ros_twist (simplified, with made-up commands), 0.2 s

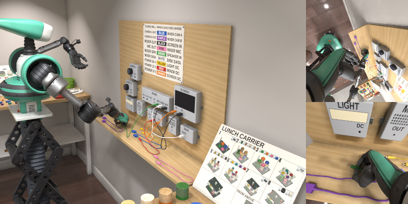R 547 15 9, 10 51 -85, 98 -18 0, 0, tips 19 35 106, 19 56 107, 7 44 71, -9 40 63, -21 39 56. L 406 254 408, 35 -91 -21, -10 -25 96, 20, tips 15 -29 124, 21 -64 125, 4 -65 125, -12 -65 122, -28 -67 109. Base. Camera -319 -1782 737, 51 82 -28, 85 -53 1

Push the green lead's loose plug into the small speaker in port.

right_twist: {linear: {x: -0.001, y: 0.000, z: 0.123}, angular: {x: 0.00, y: 0.00, z: 0.00}}
right_gripper: {position: 0.000}
right_thumb: {thumb_x: -0.004, thumb_y: -0.024, thumb_z: 0.022}
right_index: {index_x: -0.005, index_y: 0.021, index_z: 0.022}
right_middle: {middle_x: 0.000, middle_y: 0.000, middle_z: -0.008}
right_ring: {ring_x: 0.000, ring_y: -0.001, ring_z: -0.008}
right_little: {little_x: -0.002, little_y: -0.005, little_z: -0.004}
left_twist: {linear: {x: 0.000, y: 0.000, z: 0.000}, angular: {x: 0.00, y: 0.00, z: 0.00}}
left_gripper: {position: 0.020}
left_thumb: {thumb_x: 0.000, thumb_y: 0.000, thumb_z: 0.000}
left_index: {index_x: 0.000, index_y: 0.000, index_z: 0.000}
left_middle: {middle_x: 0.000, middle_y: 0.000, middle_z: 0.000}
left_ring: {ring_x: 0.000, ring_y: 0.000, ring_z: 0.000}
left_little: {little_x: 0.000, little_y: 0.000, little_z: 0.000}
cmd_vel: {linear: {x: 0.000, y: 0.000}, angular: {z: 0.00}}
